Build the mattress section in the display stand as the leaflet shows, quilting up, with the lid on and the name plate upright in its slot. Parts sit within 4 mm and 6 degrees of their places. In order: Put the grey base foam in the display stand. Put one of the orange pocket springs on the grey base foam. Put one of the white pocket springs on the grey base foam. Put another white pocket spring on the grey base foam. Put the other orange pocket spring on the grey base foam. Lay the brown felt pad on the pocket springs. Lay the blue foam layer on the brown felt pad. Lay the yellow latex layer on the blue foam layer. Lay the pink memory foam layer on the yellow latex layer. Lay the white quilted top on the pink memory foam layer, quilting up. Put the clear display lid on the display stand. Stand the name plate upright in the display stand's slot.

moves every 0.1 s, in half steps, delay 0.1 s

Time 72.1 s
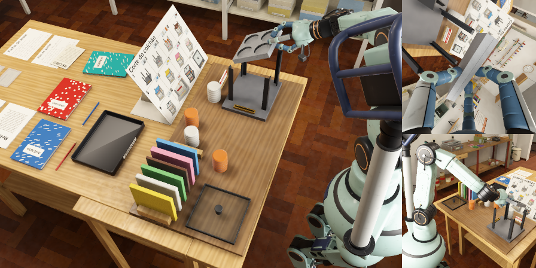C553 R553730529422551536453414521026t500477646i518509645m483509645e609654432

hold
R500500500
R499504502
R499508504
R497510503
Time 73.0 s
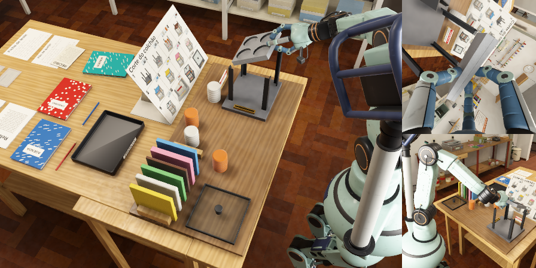C553 R552733530422551536454414521026t500477646i518509645m483509645e609655434

R500546500
R502562501
R502578501498500499500
R500586500
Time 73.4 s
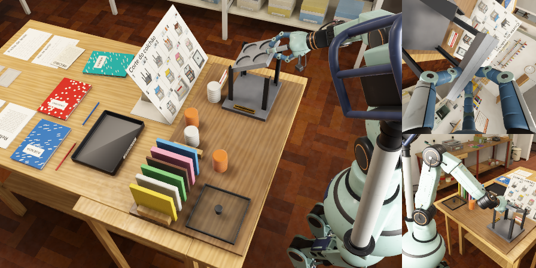C553 R552744530422551536454414521026t500477646i518509645m483509645e608657441

R501592498
R501592498
R501592498
R500574500
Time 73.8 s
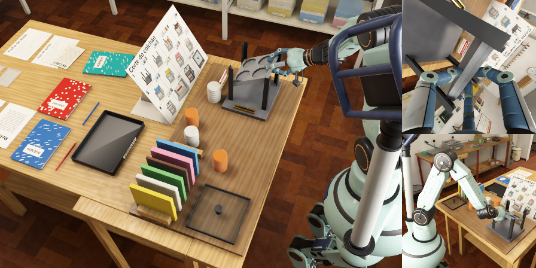C553 R553763530422551535454414522026t500477646i518509644m483509645e605662455

R500558500
R501550496502500505500
R504546495506500511500
R507544498509500516500
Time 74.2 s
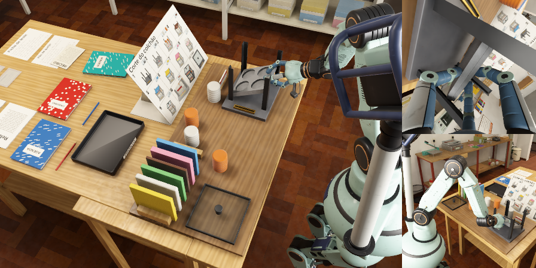C553 R552776530421551536454414521026t500477646i518509644m483509645e603669467

R506540500508502518500
R505534498506502513500
R503526497504500506500
R501514498
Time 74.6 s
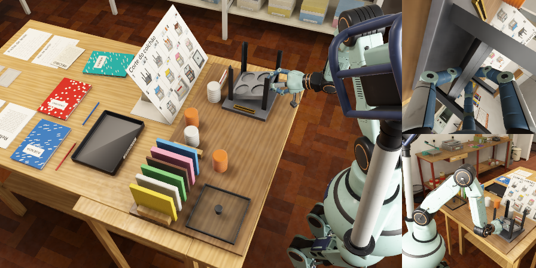C553 R553785529417539539464408517026t500477646i518509644m483509645e603679479

Rt500505498i496499499m505498498
R500500500
hold
Rt500505498i497498499m504497498
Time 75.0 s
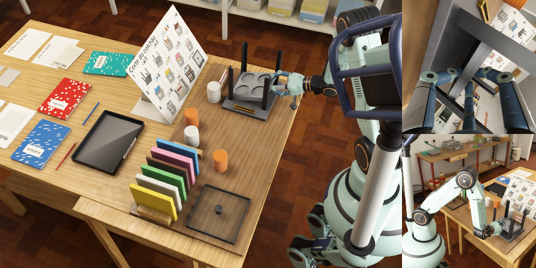C553 R554788529416537539466407515024t500477646i515510644m485510645e603681481

Rt500502499i502500500m499499499
Rt500494500i509504502m491504501
R500500500498500499500t500489501i514507503m485507502
Rt500489501i514507502m485507502
R502500501i509504501
Rt500498500m496502500
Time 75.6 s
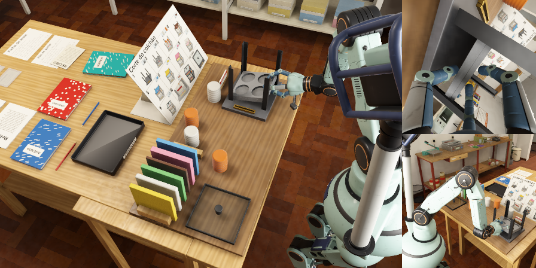C553 R554788529416538539466407516042t500469646i524515646m476514646e603681481

R502500501499500497500i501500500
R503502499
R503504497498500495500
R509506495495500490500
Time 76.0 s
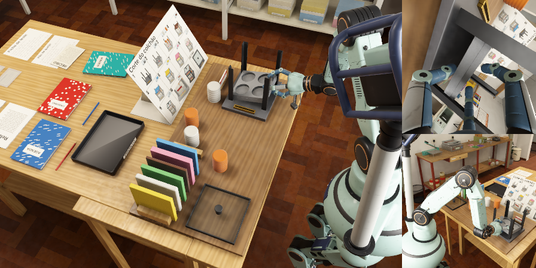C553 R554788529416539538465408516054t500465647i530517647m470517646e603680480

R511502494494500487500
R516498493494500487500
R529484488
R539470483
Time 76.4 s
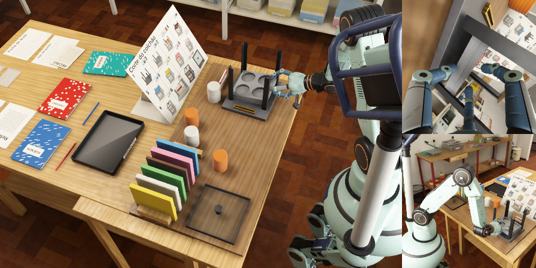C553 R556789528419546537458411519053t500465647i530517647m470517646e604677477

R527478487
R509494495
hold
R499500502
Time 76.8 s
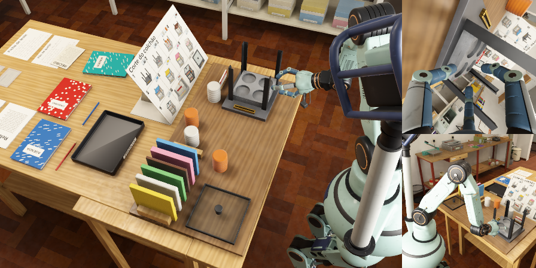C553 R562785525420548537456412520053t500465647i530517647m470517646e607673473

hold
hold
R513476490499500497500t500491500i508505500m492505500
R525450480495502496500
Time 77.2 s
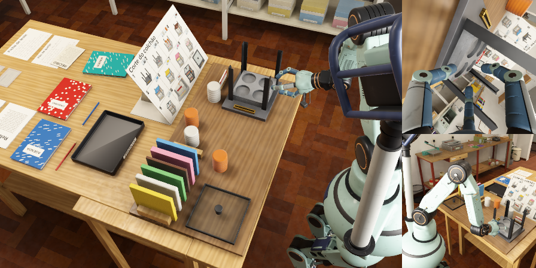C553 R562785525420548537456412520053t500465647i530517647m470517646e607673473

R527428465493504495500
R517414457491504494500
R501410449492504493500
R483414444492504493500
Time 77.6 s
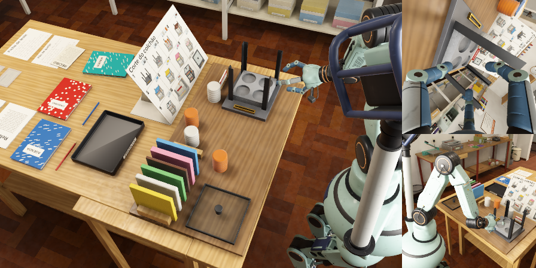C553 R567770519423553536454415525071t500457647i537522646m463522646e610661454

R461422446494506493500
R441436449494510493500
R421458456496512494500
R404476464496512494500
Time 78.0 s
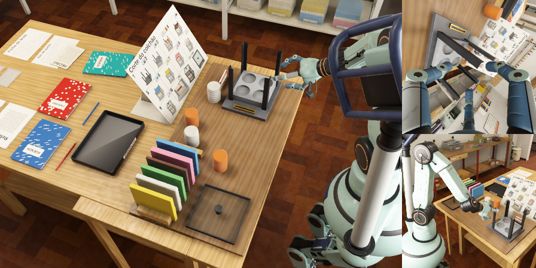C553 R560754507429559538451419532071t500456647i538522646m462522646e610653425

R400494469495512496500
R398504470493512495500
R400514471491512494500
R398520475490512492500
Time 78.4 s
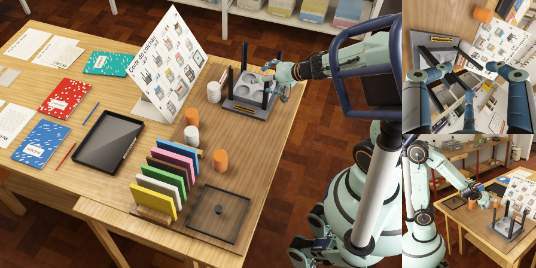C553 R539751500435563543451422540071t500456647i538522646m462522646e614653419

R398526479487510489500
R399528484484510487500
R416526490485508490500
R433524495486504492500
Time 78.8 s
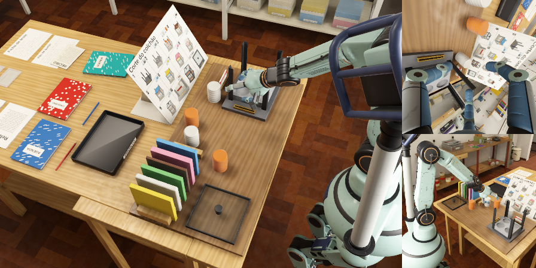C553 R517756495444572542449431551071t500456647i538522646m462522646e604655429

R441522496483504493500
R431524501479502494500
R414532505472502493500
R405538506469500492500
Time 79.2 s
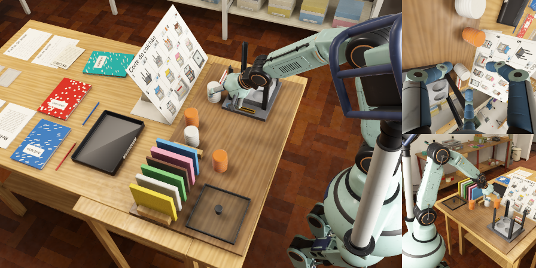C553 R503761494450580534447441561071t500456647i538522646m462522646e592659436

R407538506465498495500
R415538509464496499500
R422542512465494501500
R446546511473494502500
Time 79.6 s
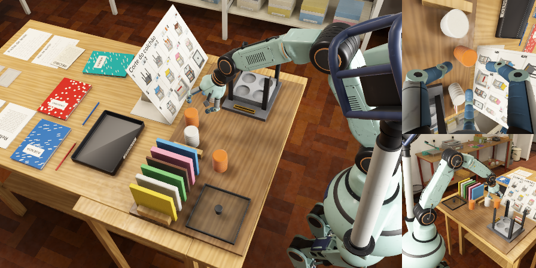C553 R485769495454588516444458572071t500456647i538522646m462522646e574671447

R474550507486496503500
R492540503495498502500
R499520502
R500506500499500502500
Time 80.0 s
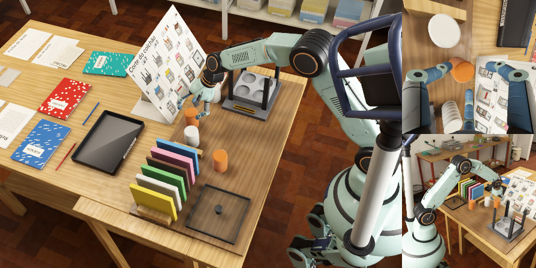C553 R475780496454589499442470575071t500456647i538522646m462522646e566681454

hold
hold
R501502503
R499516504
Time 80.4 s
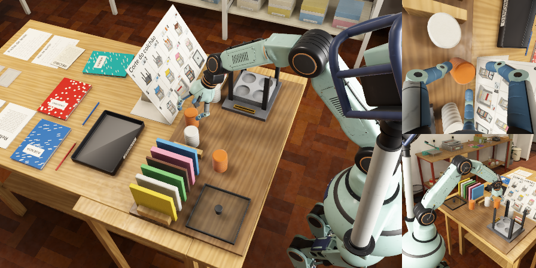C553 R475781496453588499442470576071t500456647i538522646m462522646e566681455

R498534506
R498548506
R499552502
R500540500
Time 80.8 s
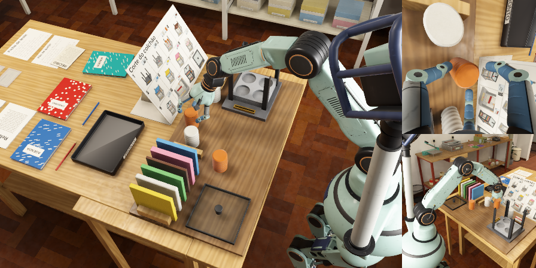C553 R475787497453588499442470575071t500456647i538522646m462522646e563684457

R501524498
R500510500
hold
hold
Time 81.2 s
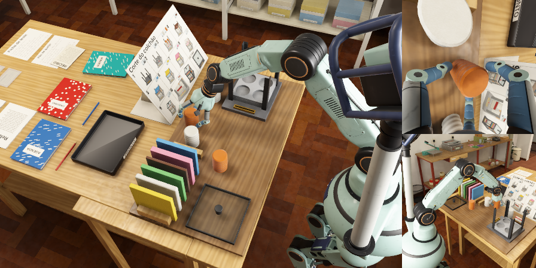C553 R475793497453588499442470576071t500456647i538522646m462522646e561687458

hold
Rt500505500i496498500m504497500
hold
Rt500505500i496497500
Rt500505500i496497500m504498500
Rt500505500i496497500m504498500
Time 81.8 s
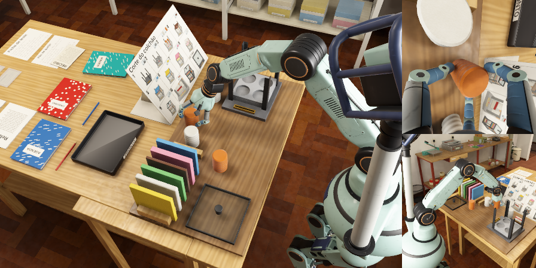C553 R475793497453588499442470576063t500461647i535520647m465520646e561687458

Rt500505500i496498500
Rt500502500i496498500m504498500
Rt500499500i499500500
Rt500503499i497498499
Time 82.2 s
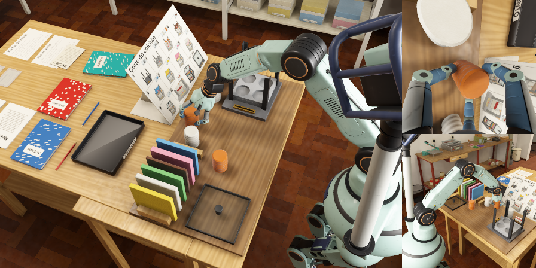C553 R475793497453588499442470576055t500465647i531518647m469518646e561687458

Rt500507498i492495498m506496498
Rt500511497i488493496m511494496
Rt500509498
R502484501
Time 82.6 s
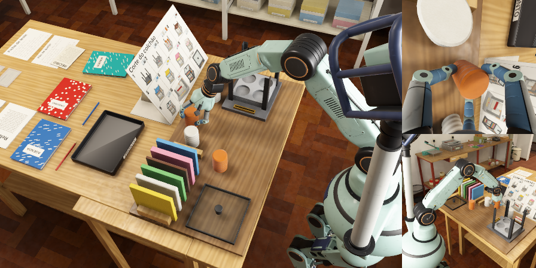C553 R475793497453588499442470576052t500467646i530517646m470517646e561687458

R504456506500502500500m510494497
R513432520500506500500
R531420542499510502500m510495498
R541420559499514502500
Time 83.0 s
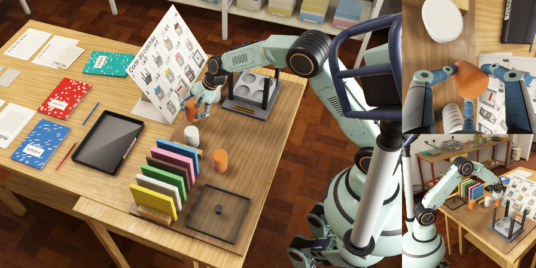C553 R476785499453588500443470577050t500468646i529517646m471516645e565683457

R545426565499516502500
R548426568499516502500
R548428568498516499500
R548428570498518499500
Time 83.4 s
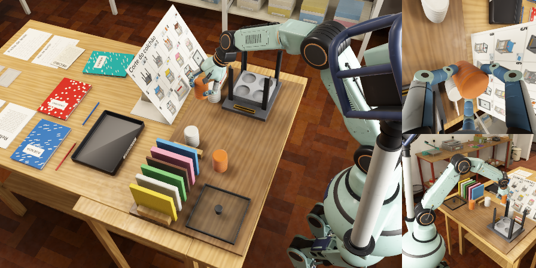C553 R487766515452587505454470583049t500468646i529517646m472515646e574676457

R548430570498518499500m509498498
R552434570500516500500
R556440570500518500500
R566450567501520498500
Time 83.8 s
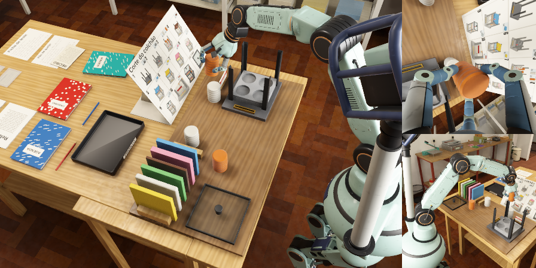C553 R498751530453587510465471589048t500469646i529516646m473516646e580673459

R580466559501522498500
R588496543501522498500
R593532521500522496500
R586558510500522496500i490496498
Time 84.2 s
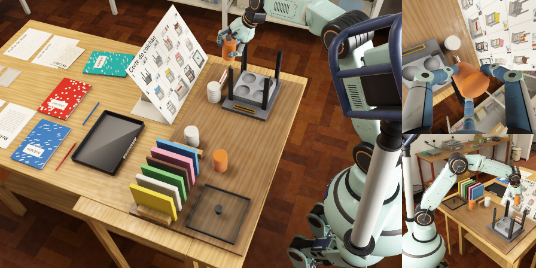C553 R516747542456588518480471593048t500469646i529516645m473516646e587670460

R575574512501520498500
R564586519503518499500i491496498
R550594522503516499500m508496497
R532588517503512499500
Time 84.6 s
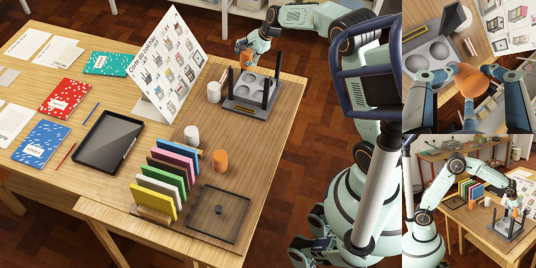C553 R531762545459588524492471595047t500469646i528517646m473516646e592669460

R516574508
R506550502
R501524498t500506498m507497498
R499506497
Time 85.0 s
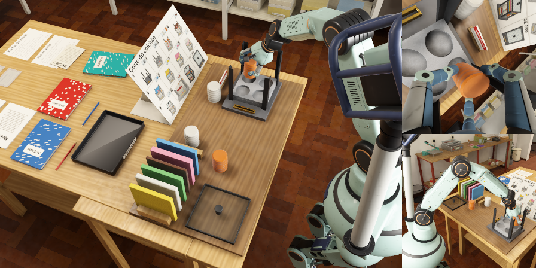C553 R535778547461588527497470595047t500469646i528517646m473515646e590673466

hold
R500500500
Rm508498497
hold
R500504500i492495498
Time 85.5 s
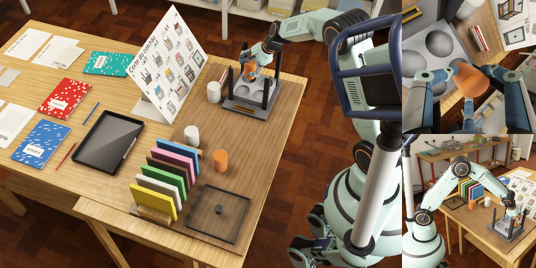C553 R535778547461588527497470595046t500470646i528517646m473516646e590673466

R496512499501500498500m507498498
R496518499
R498520499
R500520500
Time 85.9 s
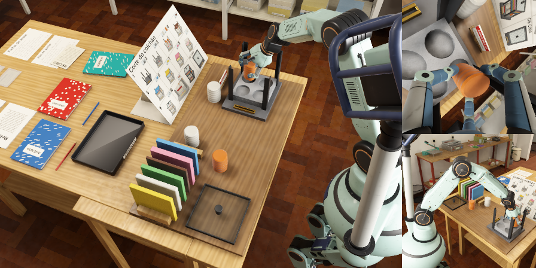C553 R535781547462588527496469595046t500470646i528516646m474516645e589674467

R500518500
R500514500
hold
hold
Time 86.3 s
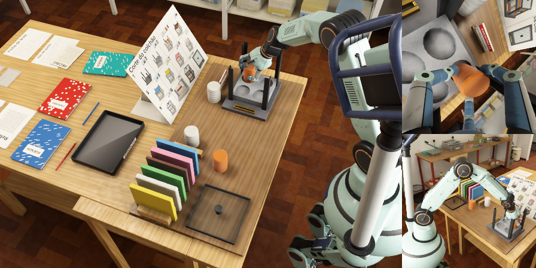C553 R535784547462588527496469595046t500470646i528516646m474516645e588676468

hold
Rt500503499i496498499m503499499
Rt500501500i500500501m501500500
Rt500498500i502501500m498501500
Rt500496500i503502500m496502500
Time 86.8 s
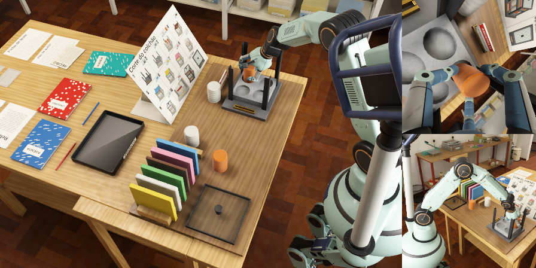C553 R535785547462588527496469595048t500469646i529517647m473516645e588676468

Rt500490500i507504499m492504500
Rt500490501i507504500m492504501
hold
hold
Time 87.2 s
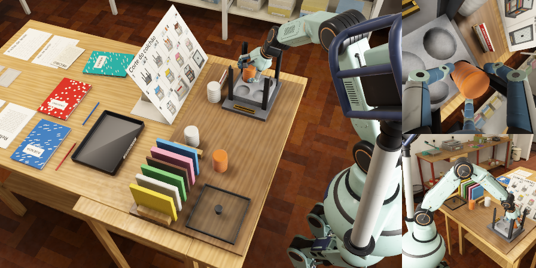C553 R535785547462588527496469595064t500460646i535521646m466520646e588676468

R500494500i501500500
R500482500
R500466500
R500450500
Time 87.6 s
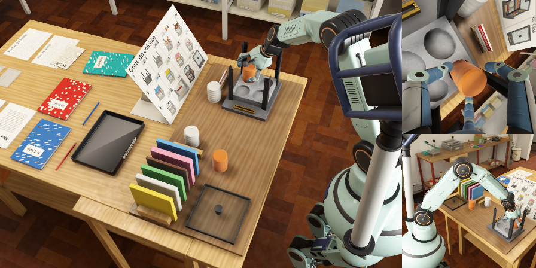C553 R535782547462588527496469595068t500458647i536521646m464521646e588675468

R500452500
R500476500
hold
hold
